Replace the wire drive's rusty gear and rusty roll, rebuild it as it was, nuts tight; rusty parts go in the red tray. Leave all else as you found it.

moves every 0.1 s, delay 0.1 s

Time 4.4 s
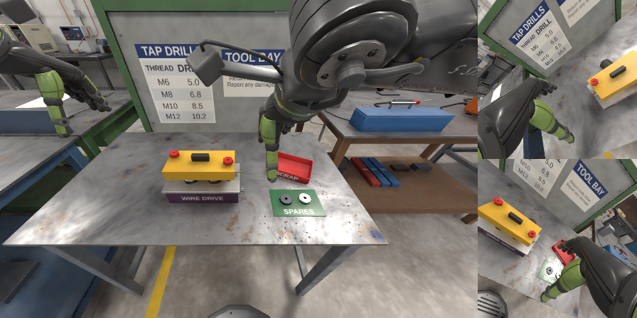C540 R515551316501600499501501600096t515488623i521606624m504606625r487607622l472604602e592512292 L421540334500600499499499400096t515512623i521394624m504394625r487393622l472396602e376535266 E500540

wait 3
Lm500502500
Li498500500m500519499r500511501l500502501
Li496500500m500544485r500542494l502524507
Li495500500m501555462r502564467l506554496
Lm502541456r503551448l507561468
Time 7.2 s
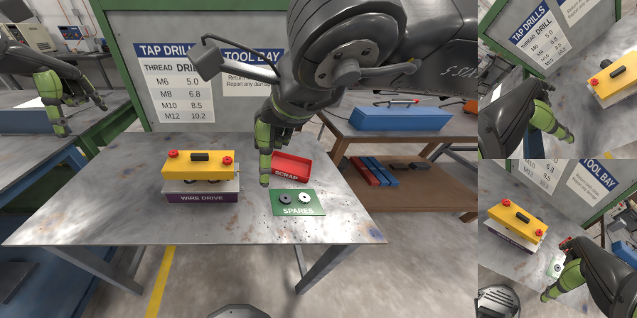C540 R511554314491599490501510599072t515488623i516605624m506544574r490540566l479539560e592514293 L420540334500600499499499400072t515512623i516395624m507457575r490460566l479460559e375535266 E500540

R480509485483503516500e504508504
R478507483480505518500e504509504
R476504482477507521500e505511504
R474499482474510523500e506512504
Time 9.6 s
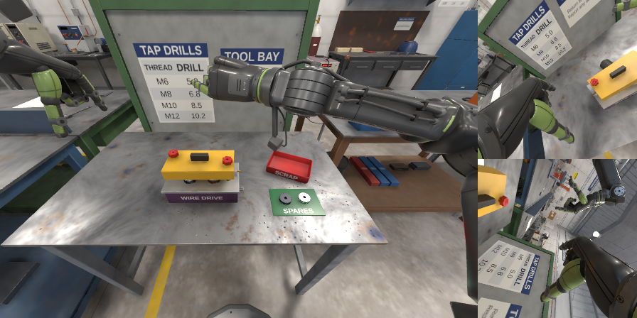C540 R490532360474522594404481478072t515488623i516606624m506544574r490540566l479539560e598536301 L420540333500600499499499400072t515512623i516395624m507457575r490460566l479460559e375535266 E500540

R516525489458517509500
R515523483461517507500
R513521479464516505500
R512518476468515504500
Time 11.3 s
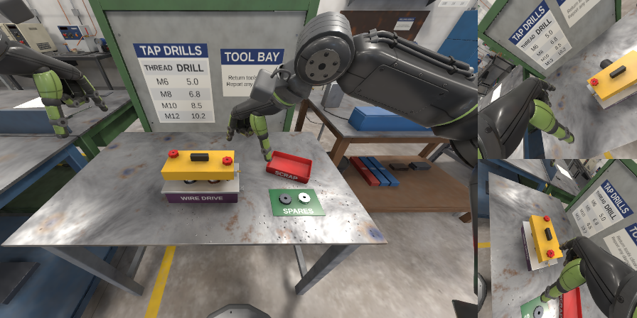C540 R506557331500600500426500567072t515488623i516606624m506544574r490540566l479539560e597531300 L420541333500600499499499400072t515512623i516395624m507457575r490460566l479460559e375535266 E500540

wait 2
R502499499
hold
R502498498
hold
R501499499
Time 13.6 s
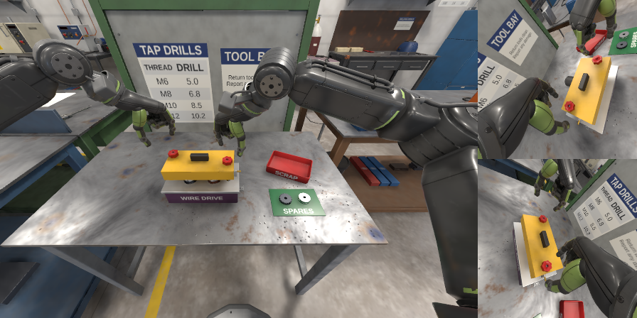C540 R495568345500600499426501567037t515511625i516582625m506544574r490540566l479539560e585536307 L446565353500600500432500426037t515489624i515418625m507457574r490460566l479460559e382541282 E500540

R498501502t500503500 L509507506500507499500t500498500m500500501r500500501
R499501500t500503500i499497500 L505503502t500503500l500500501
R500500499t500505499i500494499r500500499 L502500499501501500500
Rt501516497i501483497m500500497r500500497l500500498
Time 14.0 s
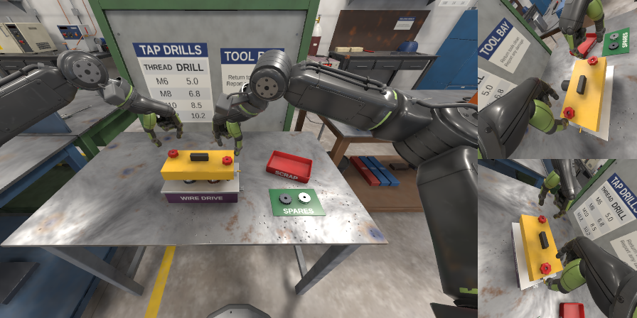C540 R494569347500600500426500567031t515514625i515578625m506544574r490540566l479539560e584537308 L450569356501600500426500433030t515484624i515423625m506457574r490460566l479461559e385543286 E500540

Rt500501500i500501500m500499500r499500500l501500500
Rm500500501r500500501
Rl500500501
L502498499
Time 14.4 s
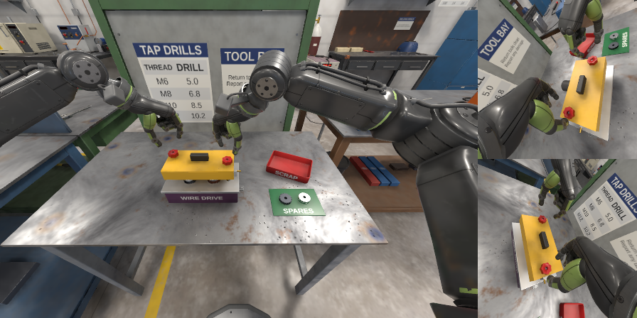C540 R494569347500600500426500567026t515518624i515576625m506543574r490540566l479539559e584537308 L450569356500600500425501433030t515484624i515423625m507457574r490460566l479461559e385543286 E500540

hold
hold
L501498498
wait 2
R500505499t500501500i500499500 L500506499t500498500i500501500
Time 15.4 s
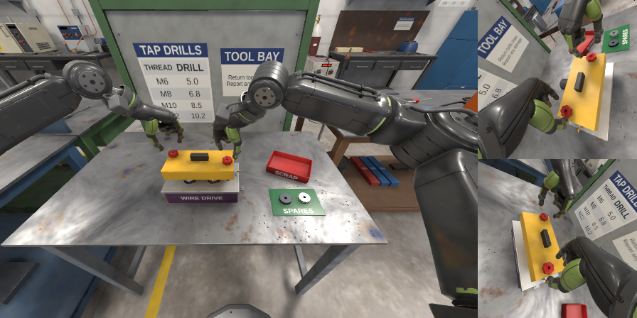C540 R493574347500600500426500567025t515520624i515575625m506544574r490540566l479539559e584539309 L449574356500600500426500433025t515481624i515426625m507457574r490460566l479461559e384545285 E500540

R501514497t499496500i499503500m500500501r500500501l500500501 L499515499t499504500i499497500m500500501r500500501l500500501
R503506488m500500501 L489507499m500500501
R505502478t499493501i499506501 L478503498i499493501m500500501r500500501
R509499477t500497500 L478499493t500503501
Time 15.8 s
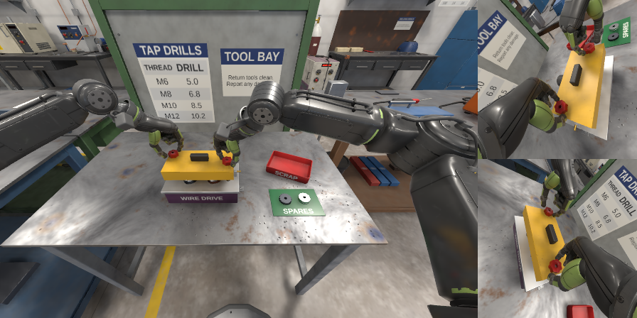C540 R493581345500600500426500567021t515522624i515574625m506544574r490540566l479539560e585542309 L447581356500600500425501433022t515478624i515426625m506457574r490460566l478461560e382549283 E500540

R515499482 L483498486
R521499492i501491500 L494497480i501503500
R525499503i499489499 L505498479499500501500i501506500
R522499515i498488499 L516498484i502505500e499495497
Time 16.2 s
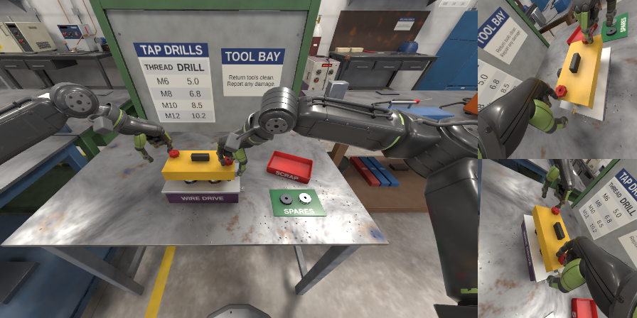C540 R498581338500600500425500566028t515519624i517582626m506544574r490540567l479539560e592543306 L439582352501600501426501433027t515481624i513422625m506457574r490460566l478461560e379550277 E500540

R515499524i497494499e499499500 L523499492i502502501
R499501523i498502500 L522500504
R486500517i499504500 L516501512i500495501
R479499506i499507501 L506500517i499494500
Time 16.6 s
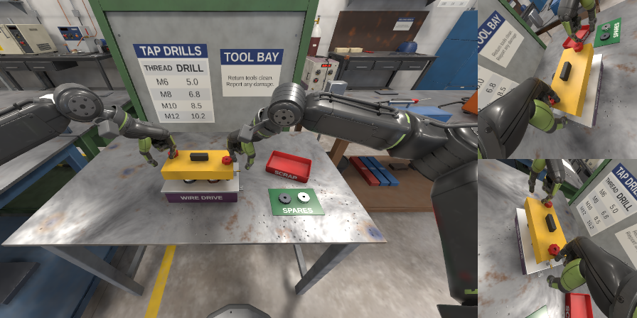C540 R502581346500600500426500567021t515519624i516566624m506544574r490540567l479539560e592543306 L445581348500600500426500433023t515481625i516431625m506457574r490460566l478461560e378548279 E500540

R478499495i499509501 L497498519i498493500
R483499484i500507501 L486498515i498494500
R490498477 L481498507i498499500
R503498477i502497500 L481498495i499501500
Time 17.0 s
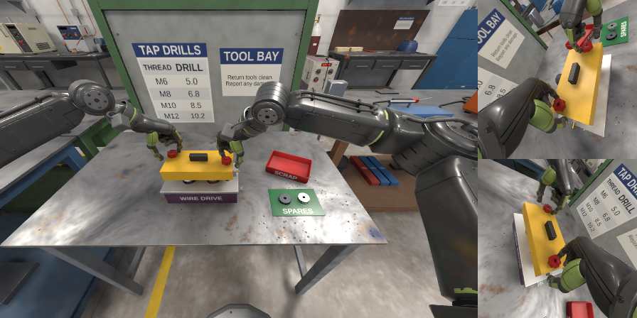C540 R494581345500600500426500567027t515519624i513579625m506544574r490540567l479539560e586542308 L445581355500600499425499433027t515481625i515423626m506457574r490460566l478461560e381548282 E500540

R514498481i502494500 L486498486i499504500
R522498491i501491499 L496498482i500505500
R525498503i500489499 L505498480i501507500
R521499515i499490499e509499495 L516498484i502506499
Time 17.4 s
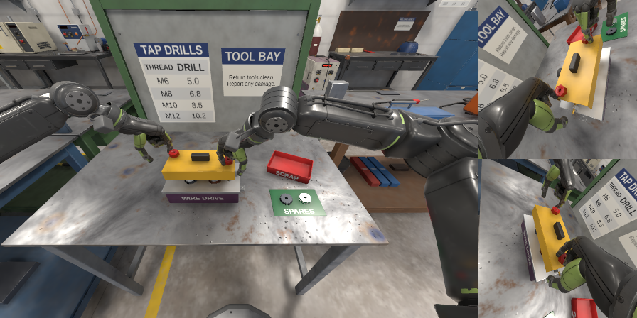C540 R498581338500600500425500566028t515519624i518581626m506544574r490540567l479539560e592542306 L439581352500600500426500433027t515481625i513421626m506457574r490460566l478461560e379549277 E500540

R513500523i498496500e500500500 L523499492
R499501523i498503500e489501506 L521500504
R486501517i497505501 L515500513i500496501
R479499506i497508501 L506499518i499494501
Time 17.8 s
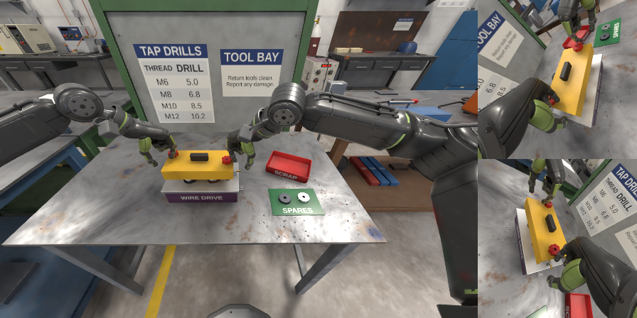C540 R502581346500600500426500567020t515519624i516566624m506544574r490540567l479539560e592543306 L445581348500600500426499433022t515481625i516432624m506457574r490460566l478461560e378549279 E500540

R478499495i498509501 L497499519i498492501
R482499484i499507500 L486499516i498492501
R490498477i500501500 L480499507i498498500
R503498476i501497500 L480498495
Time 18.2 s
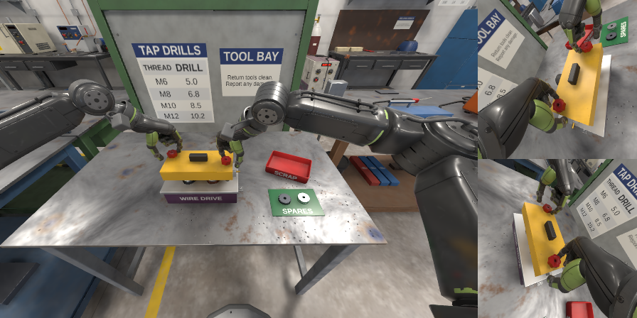C540 R494581345500600500426500568027t515519624i513579625m506544574r490540567l479539560e586542308 L445581355500600499425499433026t515481625i515423625m506457574r490460566l478461560e381549282 E500540

R514498480i502494500 L486497486i500503500
R522498491i502491500 L496498481i500504500
R525499503i500488499 L506498480i501506500e494498489
R521499515i499489499 L516499485i502504500e498497496
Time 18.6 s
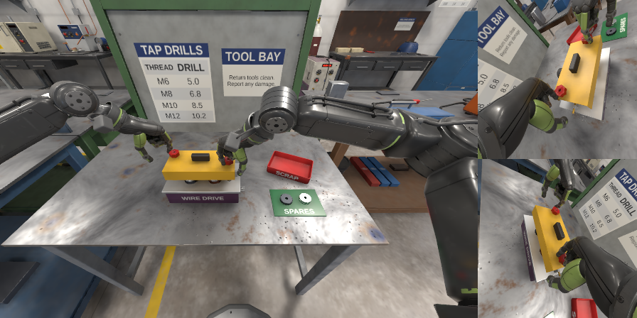C540 R498581338500600500425500566028t515519624i517581626m506544574r490540567l479539560e592542306 L439581352500600500426500433027t515481625i513422625m506457574r490460566l478461560e379550277 E500540

R514499524i498495499 L522500493e502497503
R500501523i497502501 L521500504i501499500
R487501517i497505501 L515500513
R479499506i498507501e481494508 L506500518i499494501
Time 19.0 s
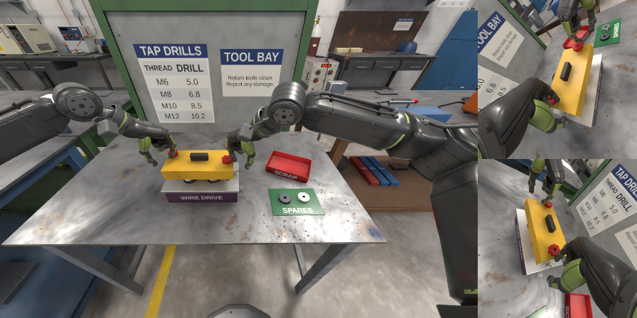C540 R502581346500600500426500567020t515519624i516566624m506544574r490540567l479539560e592544306 L445581348500600500426500433023t515481625i516431625m506457574r490460566l478461560e378548279 E500540

R478499495i499508501 L497499519i498493501
R483498484i499506500 L486499515i498494501
R490499476i500501500 L480499507i498499500
R503498475 L481498495
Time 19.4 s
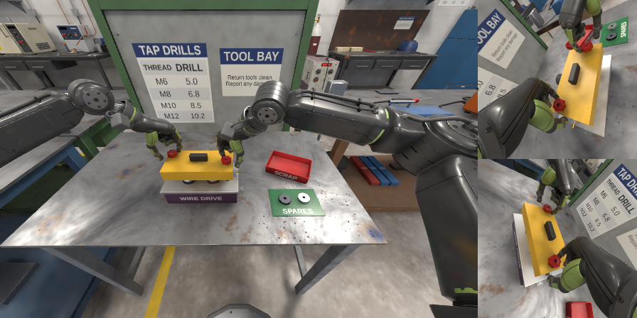C540 R494581345500600500426500568026t515519624i513578626m506544574r490540567l479539560e586542308 L445581355500600499425499433027t515481625i515422626m506457574r490460566l478461560e381548282 E500540

R514498480i501494500 L486498487i500504499
R522498492i502491500 L496498482i500505499
R525499504i501489499 L506498480i501507499
R522499515i499489499 L516498484i502506500
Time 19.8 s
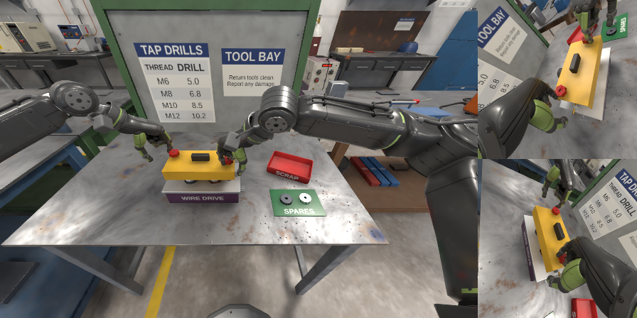C540 R498581338500600500425500566028t515519624i517581626m506544574r490540567l479539560e592542306 L439581352500600500426500433027t515481625i513422625m506457574r490460566l478461560e379549277 E500540

R515499524i497495499 L522499492
R500501523i497503500 L521500504i501500500
R487501517i498505500 L515501513i500497500
R480499505i499507501e482493507 L505499518i499494501
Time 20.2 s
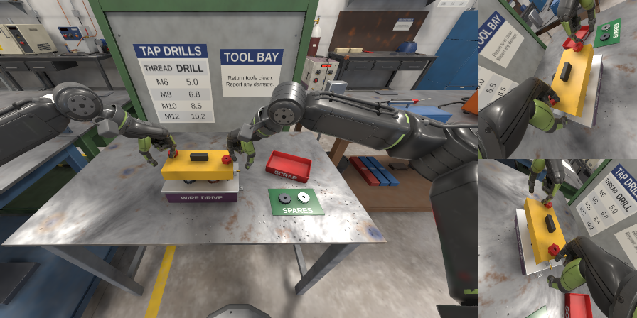C540 R502581346500600500426500567021t515519624i516566624m506544574r490540567l479539560e592544306 L445581348499600500426499433022t515481625i516432625m506457574r490460566l478461560e378549279 E500540

R478499494i499508501e483493506 L496499519i498492501
R482498484i500507501 L486499515i497493501
R490499477 L480499507
R503498476i502497500 L480498496i499501500
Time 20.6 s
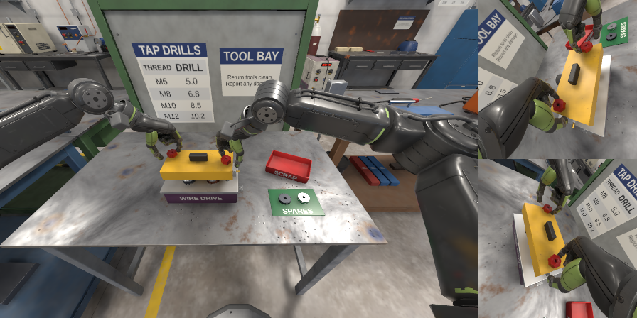C540 R494581345500600500426500567027t515519624i513579625m506544574r490540567l479539560e586541308 L445581355500600499425499433027t515481625i515422626m506457574r490460566l478461560e381549282 E500540

R514498480i502494500 L486498487i500504500e491500486
R522498491i501491500 L496498481i501504500e491499485
R525498503i500490499 L505498480i502506499e493500488
R521499515i499490499 L516499484i502506499e498498496
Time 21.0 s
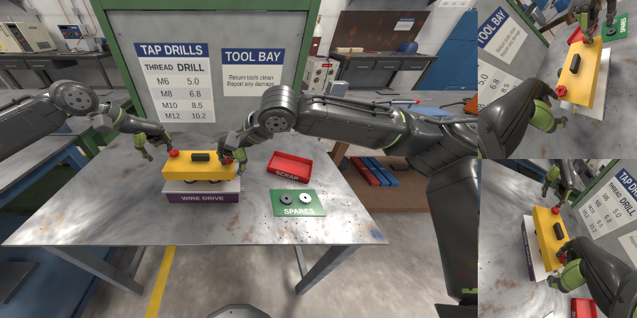C540 R498580338500600500425500566028t515519624i518580626m506544574r490540567l479539560e592541306 L439581352500600500426500433027t515481625i513422626m506457574r490460566l478461560e379549277 E500540

R514499524i498496499 L522499492e502497503
R500501523i497504501 L521500504e506498510
R487501517i497507501 L515500513i500497501
R480500505i497507501 L505500518i499494501
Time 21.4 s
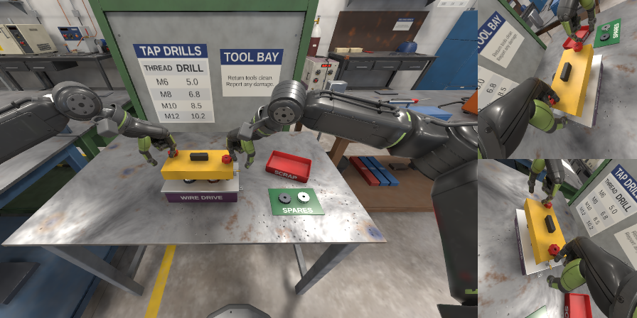C540 R502580346500600500426500567021t515519624i516567624m506544574r490540567l479539560e592543306 L445580348500600500426499433022t515481625i516432624m506457574r490460566l478461560e378548279 E500540

R479499496i498507501 L498499519i498492501
R483498495i499503500 L498499515
R489498499i500499500 L503499508i498499500
R496498500i501499500 Li500501500
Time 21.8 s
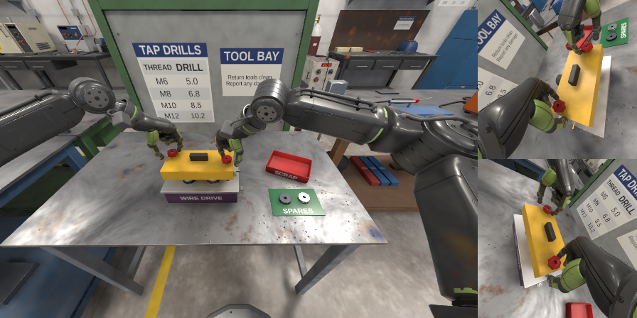C540 R494580347500600499426501567025t515519624i513576626m506544574r490540567l479539560e585542309 L447580355500600499426499433026t515481625i515424625m506457574r490460566l478461560e382547283 E500540

Ri501498500
L502498499i500502500
Li500502500
R501499498 L499499500i500501500
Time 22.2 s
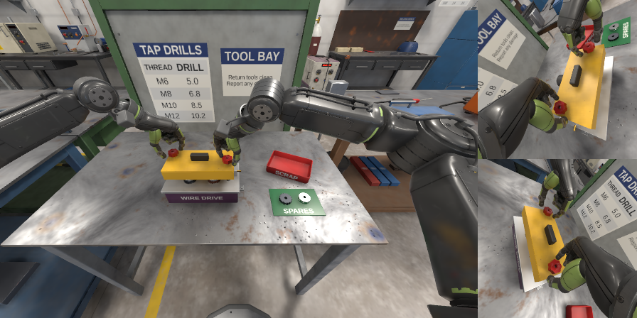C540 R493580347500600500426500567025t515519624i515575626m506544574r490540567l479539560e584542309 L449580356500600500426500433026t515481625i515425625m506457574r490460566l478461560e383547284 E500540

R502499488 L489500500
R504499478e508495496 L479500498
R510498477 L479499493
R516498483 L485499486
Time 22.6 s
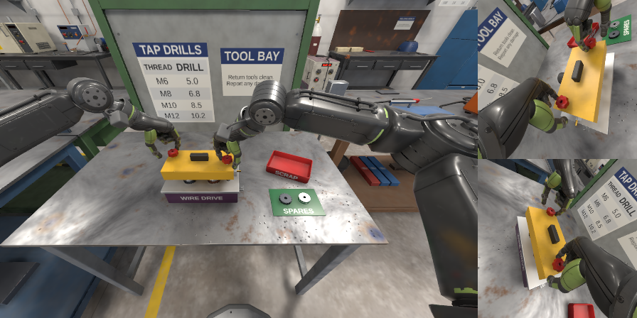C540 R493580343500600500426500567026t515519624i515577626m506544574r490540567l479539560e586541308 L444581356500600500426500433026t515481625i514423626m506457574r490460566l478461560e381548282 E500540

R522499494i500495499 L495499481i501505500
R524499505i499495499 L505499480500501500500i502507500
R519499515 L516499483
R510500521 L522500491i502500500
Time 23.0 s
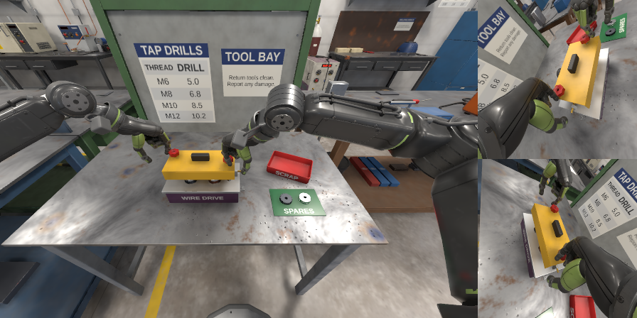C540 R501580339500600500425500567022t515519624i516569625m506544574r490540567l479539560e594542305 L440581350500600501426500433024t515481625i514428625m506457574r490460566l478461560e378549277 E500540

R497501521i499505501 L521500502i501496500
R486500515i499505501 L517500511i500493501
R481499505i499504500 L508500518i499490501
R480499495i500503500 L499500520i498488502
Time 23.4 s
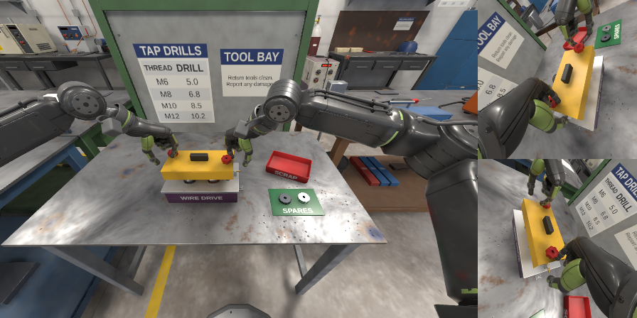C540 R500580348500600500426500567024t515519624i514573625m506544574r490540567l479539560e590543307 L447581350500600500425500434020t515481625i517435624m506457574r490460566l478461560e379549280 E500540

R486499486e492493502 L487499517i497490501
R493499479i501498500 L481499508
R504499478i501496500 L482498496i498500500
R515499482i501494500 L487498486i499503500
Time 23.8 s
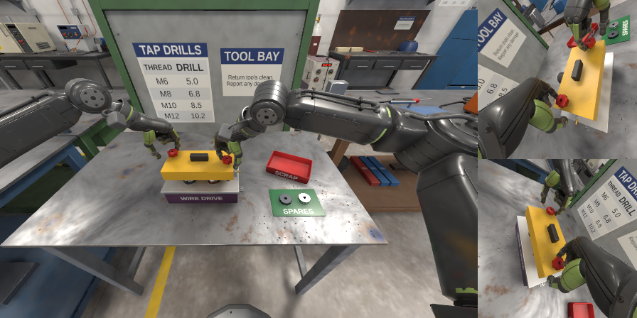C540 R494580342500600500426500567027t515519624i514580625m506544574r490540567l479539560e586541307 L443581356500600500425500433027t515481625i515421626m506457574r490460566l478461560e381549282 E500540

R523498493i500494500 L497498481i500505500
R524499504i499496500 L506499480i502507500e494497489
R519499515 L516499484i502507499
R511500521 L523499490
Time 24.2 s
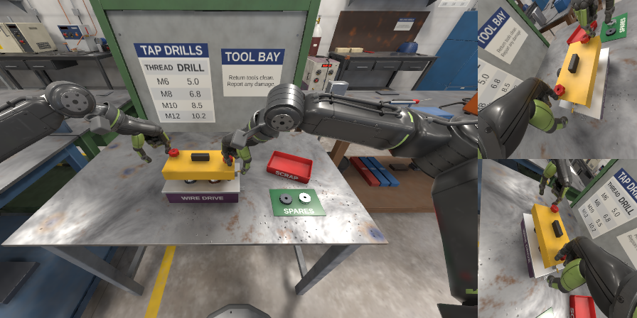C540 R501580339500600500425500567022t515519624i516569625m506544574r490540567l479539560e594542305 L440581350500600501426500433025t515481625i514427626m506457574r490460566l478461560e378549276 E500540

R498500521i499506500 L522500502i501497500
R487500516i499506500 L517501512i500493501
R481500506i499505500 L508501518i499490502
R480500497i500504500 L498500521i498487502
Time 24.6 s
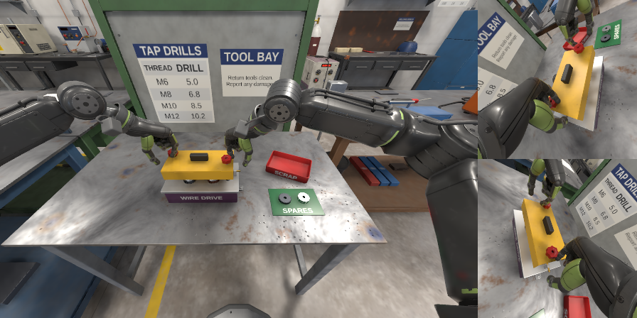C540 R500580348500600500426500567024t515519624i514573625m506544574r490540567l479539560e590543307 L447580350500600500425500434020t515481625i517435624m506457574r490460566l478461560e379548280 E500540

R484499497 L487499517i498490501
R490498501i501498500 L482499508i498497500
R496498500i501498500 L482498497i499500500
L486498488i499503500
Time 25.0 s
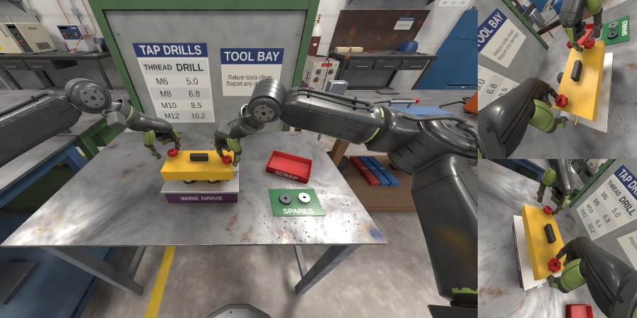C540 R493580347500600499426501567026t515519624i514576625m506544574r490540567l479539560e584542309 L443581356500600500425500434028t515481625i515420626m506457574r490460566l478461560e381549282 E500540

Ri500498500 L495499481i500504500
L504499479i501508500
L515499482i502510500
L525499486i502506500
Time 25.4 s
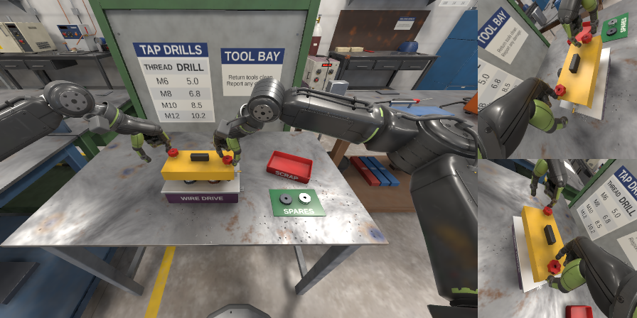C540 R493580347500600500426500567025t515519624i515574625m506544574r490540567l479539560e585542309 L439580350500600501427501432027t515481625i513423626m506457574r490460566l478461560e378550275 E500540

L526500499
L520500512i500496500e511494517
L508500519i499494500
L497499520i499494500
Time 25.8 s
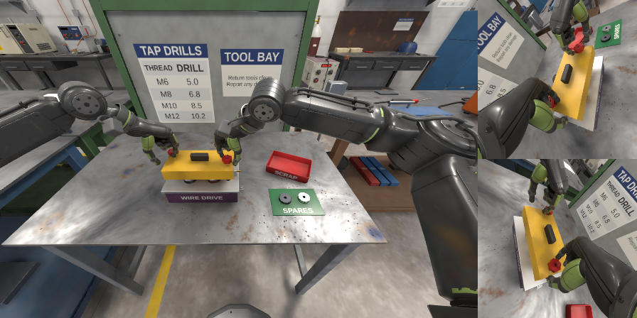C540 R493580348500600500426500567025t515519624i515574625m506544574r490540567l479539560e584542310 L447580350500600500425500434022t515481625i516431625m506457574r490460566l478461560e380548281 E500540

L487500515i499497500
R499498498 L483499507i500501500
L482498496i500502500
L486498487i500504500
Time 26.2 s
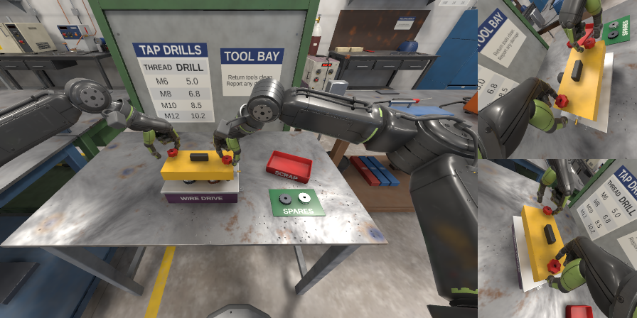C540 R493580347500600500426500567025t515519624i515574625m506544574r490540567l479539560e584542309 L443581356500600500425500433027t515481625i515422625m506457574r490460566l478461560e381548282 E500540

L496499481
L505499480i501504500
L515500483
L521500491
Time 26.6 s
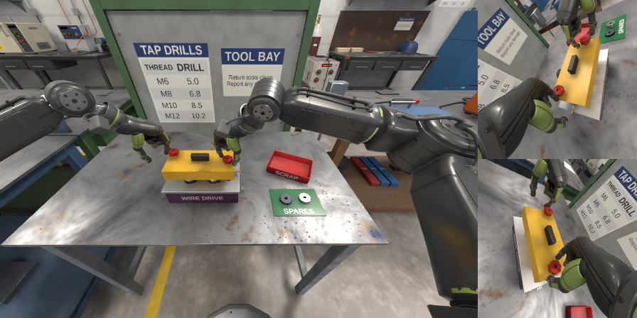C540 R493580347500600500426500567025t515519624i515574625m506544574r490540567l479539560e585542309 L440580350500600500426501433023t515481625i514429625m506457574r490460566l478461560e378549276 E500540

L522499502i500495501
L518499512
L508500518i499491501
L498500520i498492501e507497510
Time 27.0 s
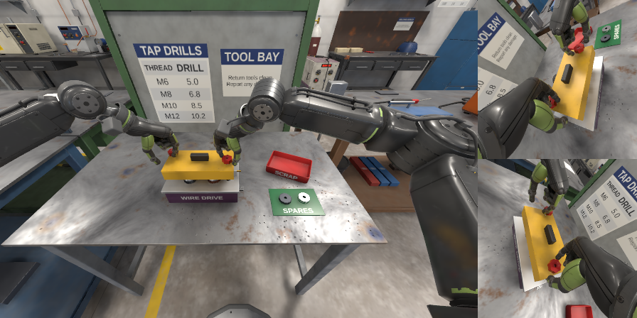C540 R493580348500600500426500567025t515519624i515574625m506544574r490540567l479539560e584542310 L447580350500600500425500434022t515481625i517431625m506457574r490460566l478461560e380549281 E500540

L488500515i498497500
L483498507i499500500
L483498496i499502499
L487498487i500503499
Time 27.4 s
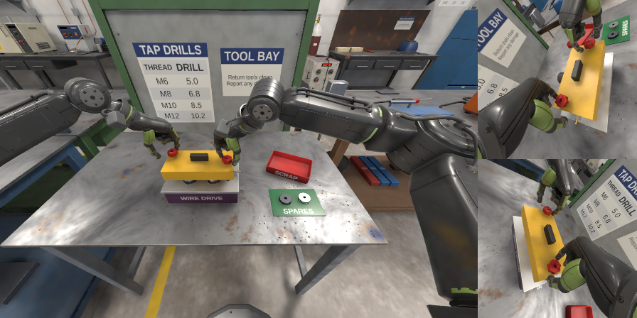C540 R493580347500600500426500567025t515519624i515574625m506544574r490540567l479539560e584542309 L443580356500600500425500433027t515481625i514421626m506457574r490460566l478461560e381548282 E500540

L495499482i500504499
L504499480i501503500
L515500483i501502500
L522500490i501499501
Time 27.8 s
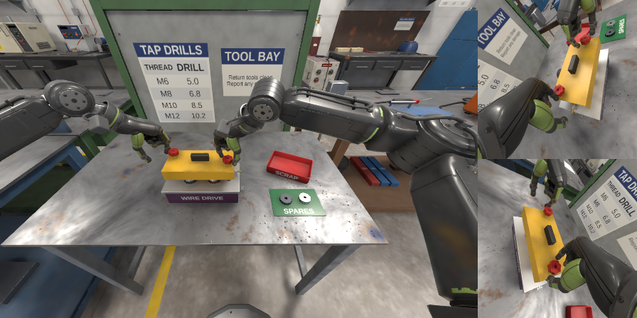C540 R493580347500600500426500567025t515519624i515574625m506544574r490540567l479539560e585542309 L440580350500600500426501433024t515481625i514428625m506457574r490460566l478461560e378549276 E500540

L523499502i501496501
L518499512i500494501
L508500518i499492501
L500500520e508495511
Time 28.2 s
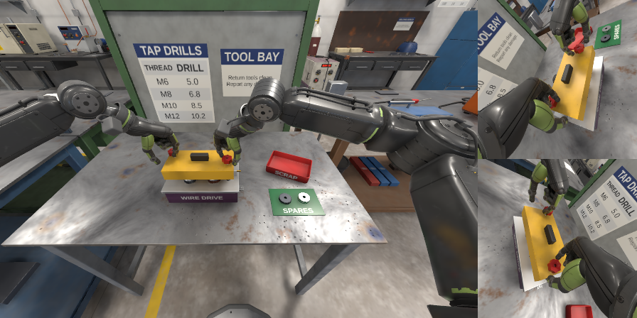C540 R493580348500600500426500567025t515519624i515574625m506544574r490540567l479539560e584542310 L447580350500600500425500434023t515481625i517430625m506457574r490460566l478461560e380549281 E500540

Re500496499 L500500515i498498500e507496510
L505498508i499501500
L506498502i500502500
Li500503500
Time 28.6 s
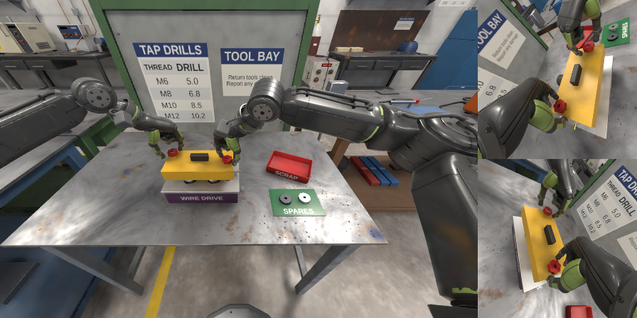C540 R493580347500600500426500567025t515519624i515574625m506544574r490540567l479539560e584541309 L448580356500600500425500434026t515481625i515423626m506457574r490460566l478461560e383548284 E500540

hold
hold
Rt500497500i500503500 L501499499t500503500i500497500
hold
Ri500503500
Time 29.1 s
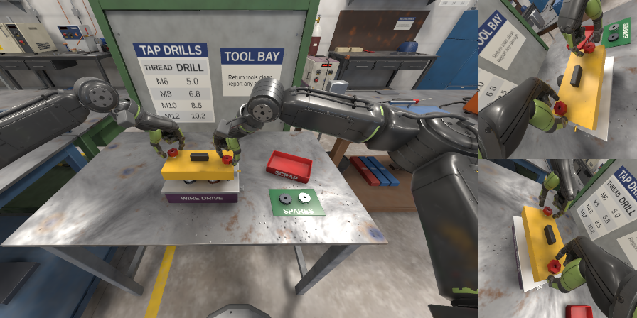C540 R493580347500600500426500567025t515519624i515575625m506544574r490540567l479539560e584541309 L449580356500600500425500433026t515481625i515425626m506457574r490460566l478461560e383548285 E500540

hold
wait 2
Rt500505500i500495500 Lt500494500i500506500
L500499499
Rt500505500i500495500 Lt500494500i500506500
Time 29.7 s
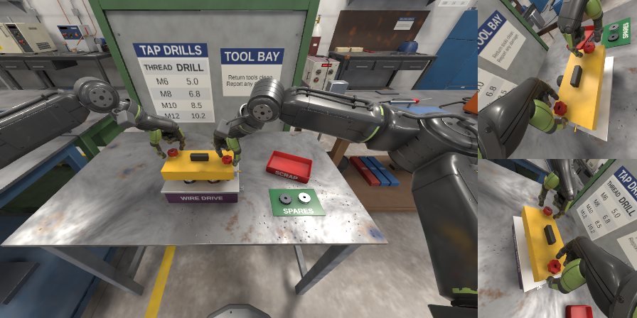C540 R493580347500600500426500567026t515519624i515575625m506544574r490540567l479539560e584541309 L449580356500600500425500433025t515481625i515425626m506457574r490460566l478461560e383548285 E500540

Rt500504500i500495500 Lt500495500i500507500
Ri500495500 Lt500496500i500507500
Rt500503500i500495500 Lt500496500i500507500
Rt500503500i500495500 Lt500495500i500502500
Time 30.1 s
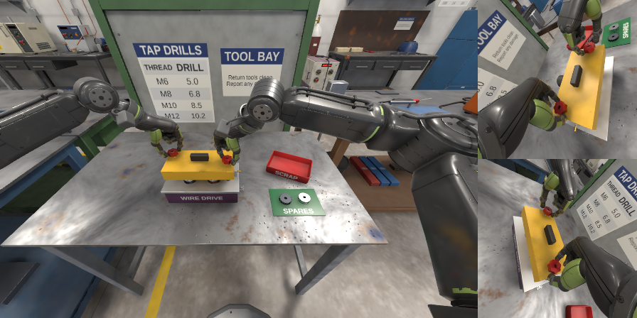C540 R493580347500600500426500567018t515523624i515569625m506544574r490540567l479539560e584541309 L449580356500600500425500433016t515475625i515432626m506457574r490460566l478461560e383548285 E500540

Rt500503500i500498500 Lt500499500i500504499
Rt500503501i500501500 Lt500493498i501510497m500500499r500500499l500500499
Rt500503501i500501500 Lt501487496i502517495m500500497r500500497l501500497
R501499499t501504499i501492498m500500499r500500499l500500499 Lt501482495i503521494
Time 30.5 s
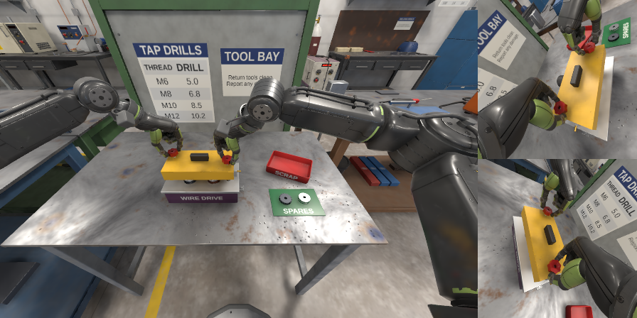C540 R493580347500600500426500567015t515526625i515569626m506544574r490540567l479539560e584541309 L449580356500600500425500433014t515474625i515433626m506457574r490460566l478461559e383548284 E500540

Rt501510497i502485497m500500497r500500497l500500497 Li503520494m500500497r500500497
R501498499t501515495i502481495l501500497 L501498498i503519494m500500497r500500497l501500498
R501493499t501516495m500500497r500500497 L501493498m500500497r500500497l501500498
R502487497t501517495i502482495m500500497r500500497l501501497 L500487496500499500500m500500497r500500497l500500498
